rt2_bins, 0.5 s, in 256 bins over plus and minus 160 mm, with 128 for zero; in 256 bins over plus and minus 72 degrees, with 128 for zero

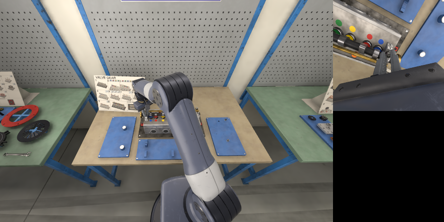R 536 293 176, -2 0 -100, -68 73 1, 12. Base. Head 0 48. Camera 19 155 778, 67 0 -74, 0 -100 0

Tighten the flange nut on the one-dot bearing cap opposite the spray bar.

0 128 128 128 127 127 26 239 128 128 128 128 128
